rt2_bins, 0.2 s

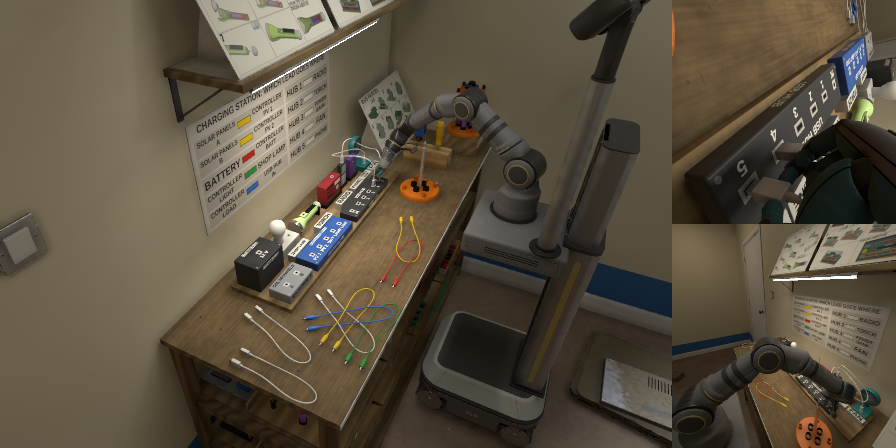R 579 -82 65, 46 -10 -88, -3 99 -13, 7, tips 15 25 91, 16 50 92, 5 39 53. Base. Camera -5 1389 1002, 37 -71 -60, -89 -46 0

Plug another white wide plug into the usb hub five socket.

0 127 127 127 128 128 128 255 128 128 128 128 128 128 128 128 128 128 128 128
